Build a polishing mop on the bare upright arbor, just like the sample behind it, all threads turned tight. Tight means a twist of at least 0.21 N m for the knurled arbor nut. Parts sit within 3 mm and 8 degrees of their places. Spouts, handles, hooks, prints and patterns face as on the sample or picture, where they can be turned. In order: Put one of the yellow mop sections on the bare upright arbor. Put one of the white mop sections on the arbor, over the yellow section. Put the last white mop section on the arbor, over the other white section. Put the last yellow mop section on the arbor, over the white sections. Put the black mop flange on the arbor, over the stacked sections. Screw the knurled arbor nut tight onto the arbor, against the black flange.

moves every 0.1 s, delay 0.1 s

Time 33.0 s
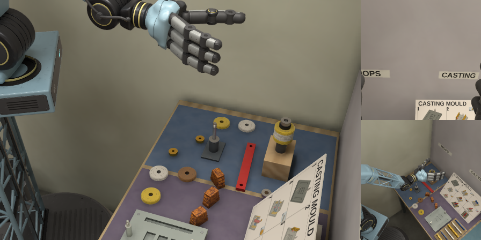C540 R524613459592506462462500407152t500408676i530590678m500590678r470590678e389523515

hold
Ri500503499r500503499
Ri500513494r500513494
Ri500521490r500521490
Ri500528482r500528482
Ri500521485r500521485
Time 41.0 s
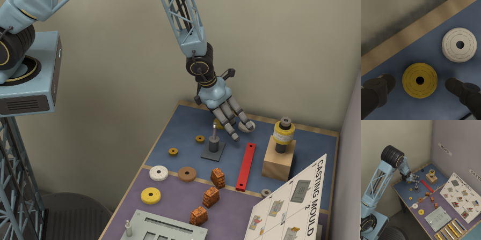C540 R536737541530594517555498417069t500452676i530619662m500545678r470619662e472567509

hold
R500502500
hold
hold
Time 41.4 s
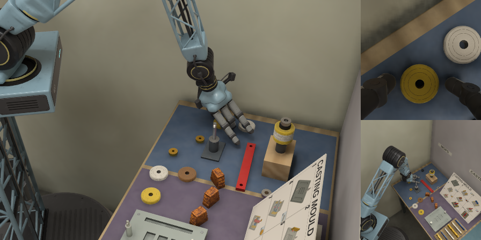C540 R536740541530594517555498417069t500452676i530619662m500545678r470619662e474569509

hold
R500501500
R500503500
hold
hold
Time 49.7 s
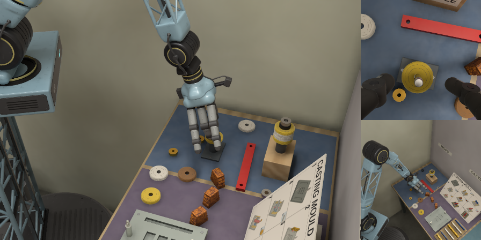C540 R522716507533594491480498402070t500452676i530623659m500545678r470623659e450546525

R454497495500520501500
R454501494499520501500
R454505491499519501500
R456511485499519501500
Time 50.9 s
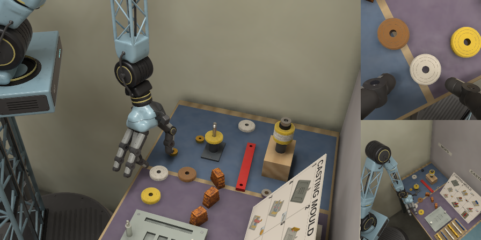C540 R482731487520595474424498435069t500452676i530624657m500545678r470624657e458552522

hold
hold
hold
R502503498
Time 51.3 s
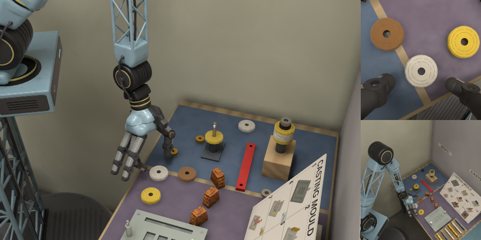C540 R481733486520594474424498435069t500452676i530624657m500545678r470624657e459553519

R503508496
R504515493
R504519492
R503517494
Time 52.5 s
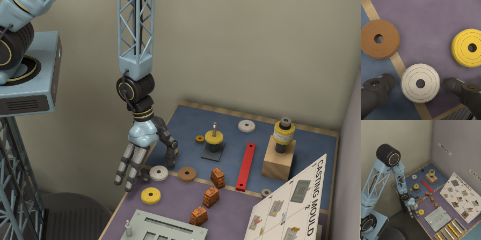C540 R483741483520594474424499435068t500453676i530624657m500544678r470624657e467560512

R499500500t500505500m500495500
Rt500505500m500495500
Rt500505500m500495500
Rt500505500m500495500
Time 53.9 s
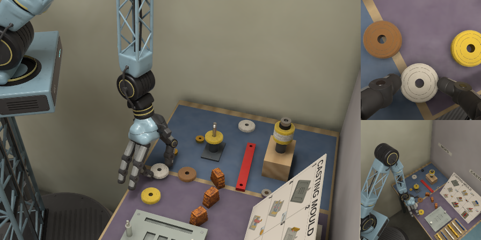C540 R484736484521594474426498433037t500466675i530614666m500526676r470613666e462555516

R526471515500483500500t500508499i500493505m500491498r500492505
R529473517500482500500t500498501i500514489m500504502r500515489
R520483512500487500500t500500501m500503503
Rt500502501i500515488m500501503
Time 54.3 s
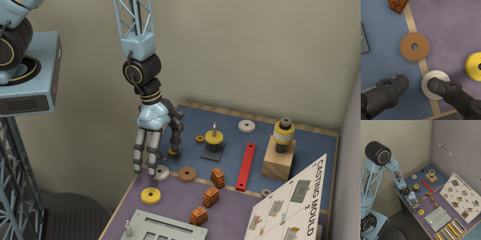C540 R493726489525594479440498420024t500472674i530610669m500519675r470608669e454549520

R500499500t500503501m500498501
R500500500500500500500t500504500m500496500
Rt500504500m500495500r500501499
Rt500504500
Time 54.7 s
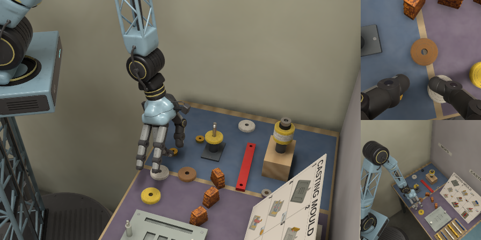C540 R495724490526594480444498417025t500472676i530624657m500521678r470624657e452547520

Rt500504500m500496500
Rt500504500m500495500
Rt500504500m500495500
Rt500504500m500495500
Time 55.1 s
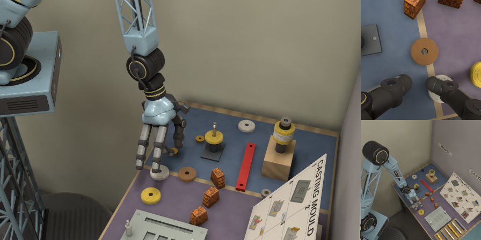C540 R495724490526594480444498417016t500477675i530624657m500516678r470624657e452547521

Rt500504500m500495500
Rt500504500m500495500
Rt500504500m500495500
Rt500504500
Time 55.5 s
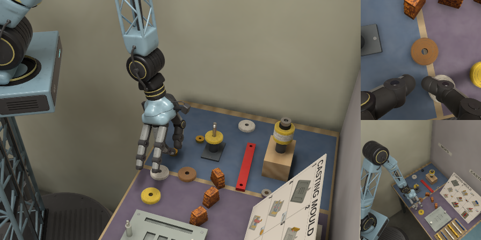C540 R495724490526594480444498417006t500481675i530624657m500510678r470624657e452547521

Rt500504500
Rt500499500m500509500
R499501500500501500500t500494500m500513500
R498501499t500490500m500515500
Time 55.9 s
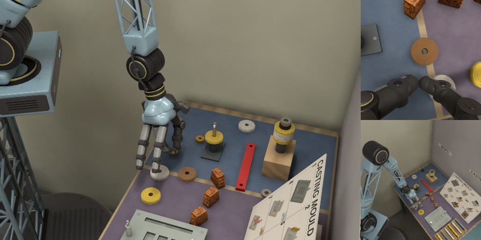C540 R495724490526594480444498417000t500484675i530624657m500508678r470624657e452547521

R497502499500502500500t500488500m500514500
R496502498500502500500t500488500m500513500
R494503498500504500500t500487500m500512500
R493504497500505500500t500487500m500512500
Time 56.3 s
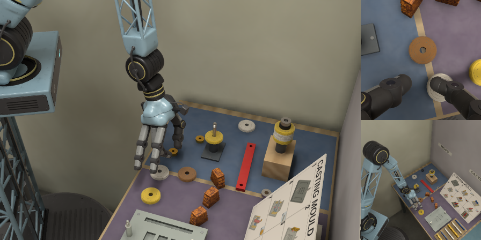C540 R494725490526594479442498418028t500473676i530624657m500525678r470624657e453548521

R492505497500505500500t500487500m500512500
R492505497500505500500t500487500m500512500
R490506496500506500500t500490500m500510500
R488507496500507500500m500506500
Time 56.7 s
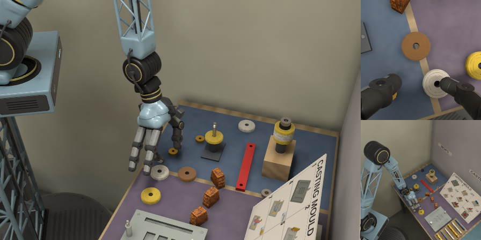C540 R491727488524594478437498422056t500459676i530624657m500539678r470624657e454549520

R488508496500507500500
R489507496499507500500
R491506496499506500500
R492505497500505500500
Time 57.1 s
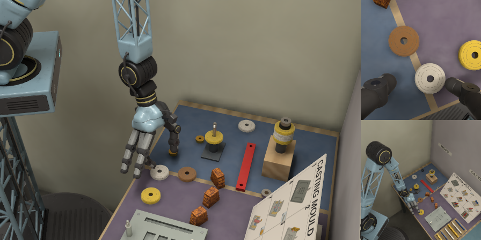C540 R486730487522594475430498429068t500453676i530624657m500545678r470624657e457551520

R493505497500505500500
R493504497500504500500
R495503499500503501500
R496501499
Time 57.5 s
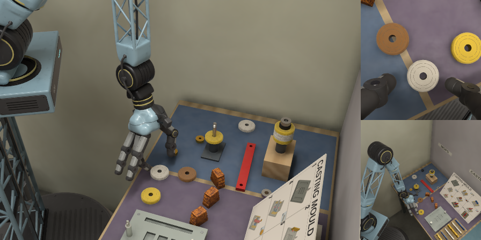C540 R483732486520594474425498434068t500453676i530624657m500545678r470625657e459553519

R497501499500502500500
R498501499
hold
hold
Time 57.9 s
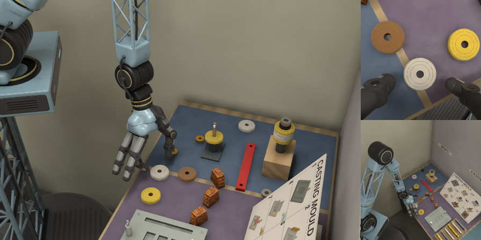C540 R482732485519594473423498436068t500453676i530624657m500545678r470625657e459553519

hold
R501504499
R502509498
R503515496
R503518496
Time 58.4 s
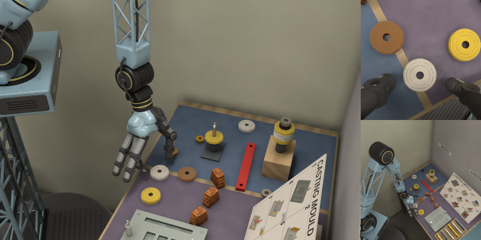C540 R482735485519594473423497436068t500453676i530624657m500545678r470625657e462556517

R502516497
R501512499
R500506499
hold
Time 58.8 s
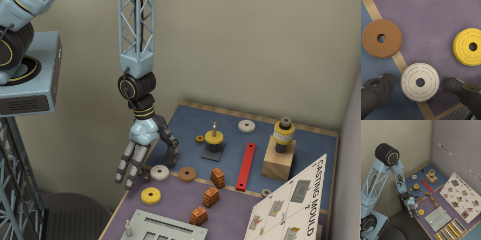C540 R483740484519594473423497436068t500453676i530624657m500545678r470625657e467560514

hold
hold
R500501500t500502500m500498500
Rt500505500m500495500
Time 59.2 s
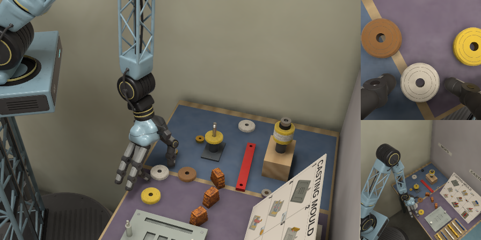C540 R483741484520594474423498436068t500453675i530624657m500545678r470625657e467560513

R500500500
Rm500495500
Rt500505500m500495500
Rt500505500m500495500
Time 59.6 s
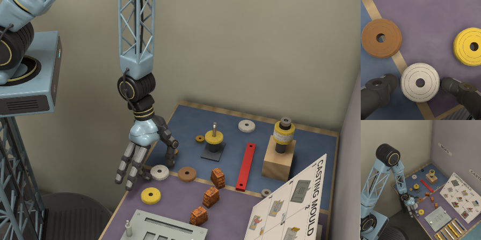C540 R483740484520594474423498436060t500456676i530624657m500540678r470625657e467560513

Rm500495500
Rt500505500m500495500
Rt500505500m500495500
Rt500501500m500499500
Rt500505499i500497502m500492498r500497502
Rt500509498i500493506m500485496r500493506
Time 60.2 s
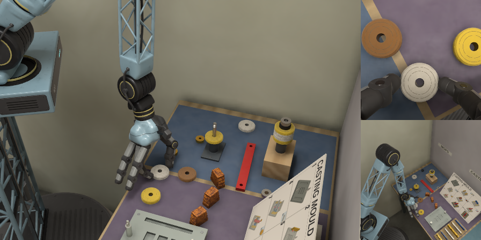C540 R483740484520594473423498436052t500460676i530624657m500535678r470624657e467560514

R500500500t500512498i500493506m500482495r500493506
R501495500t500511498i500492506m500484496r500492506
R502489501500499500500t500508499i500492506m500490498r500492506
R508480505500494500500i500492506r500492506
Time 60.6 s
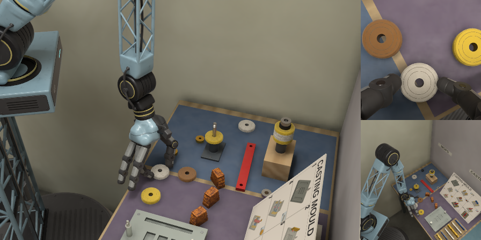C540 R484739484520594473423498436049t500461676i530616664m500533678r470616664e466560514

R515473508500490500500i500492505r500493505
R523470513500485500500i500492505r500492505
R527471516500482500500
R529473517500480500500
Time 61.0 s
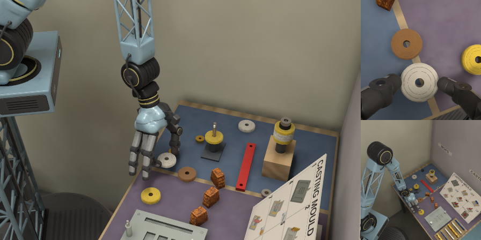C540 R491727489524594478437498422049t500461676i530606670m500533678r470606670e455550520

R531473517500479500500
R531472518500479500500
R530472518500479500500
R530473518501480500500
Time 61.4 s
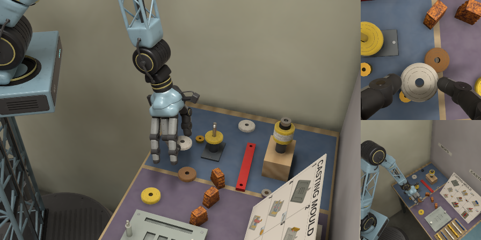C540 R504716496529594485462497407049t500461676i530605671m500533678r470605671e446543522

R530474517501480500500
R527476514501482500500
R522479513500485500500
R515486509501490500500
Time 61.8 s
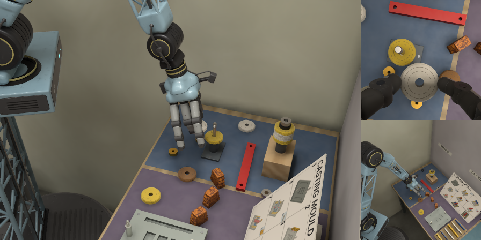C540 R515706502532594493486497401049t500461676i530605671m500533678r470605671e440539518

R510492506501493500500
R505496502
hold
hold
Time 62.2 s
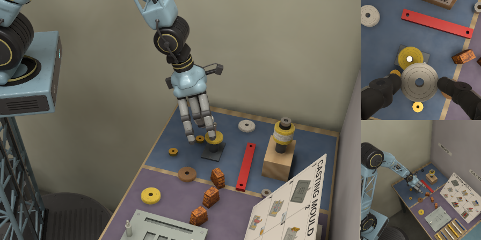C540 R517704504532595495493497400049t500461676i530605671m500533678r470605671e439539516

hold
hold
hold
R504502502
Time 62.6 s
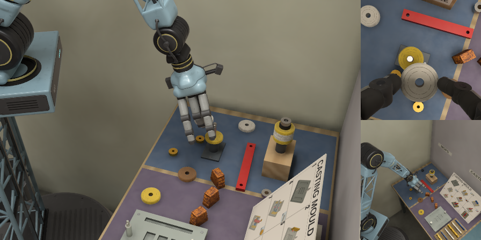C540 R517704504532595495493498400049t500461676i530605671m500533678r470605671e439539516

R510503504
R518506508
R523507510
R519511508
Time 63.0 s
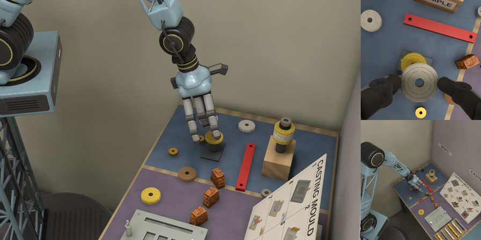C540 R522706506532595495492498400049t500461676i530605671m500533678r470605671e441540517

R511512504
R503512501500500499500
R500510501
R499515501
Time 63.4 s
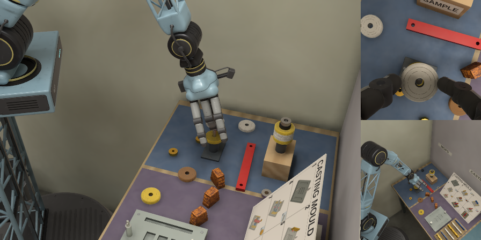C540 R526710507533594495493498400049t500461676i530605671m500533678r470605671e448544519

R500521500
R500526499
R500526499
R499520500
